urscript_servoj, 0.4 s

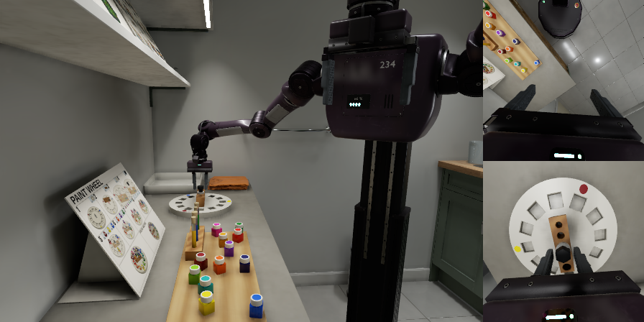R joints 150 131 -105 43 -83 -49 145, 78 -743 101, 0 0 -100, 64 -77 0, 40. L joints 141 15 -123 90 -75 48 157, 491 82 485, 0 0 -100, 0 100 0, 110. Torso joints 859. Base. Camera 999 236 470, -77 -61 -18, -63 78 1
servoj([2.6243, 2.2916, -1.8409, 0.7584, -1.4526, -0.8532, 2.5302]) # right
rq_move(162) # right
servoj([2.4594, 0.2703, -2.1489, 1.5780, -1.3011, 0.8425, 2.7390]) # left
rq_move(0) # left
set_torso([0.859])
set_base([0.000, 0.000, 0.0000])

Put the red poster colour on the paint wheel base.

servoj([2.2719, 2.2272, -2.0338, 1.0553, -1.4576, -0.4104, 2.7839]) # right
servoj([2.4554, 0.2727, -2.1499, 1.5799, -1.2978, 0.8381, 2.7404]) # left
set_torso([0.861])
set_base([0.000, 0.000, 0.0002])
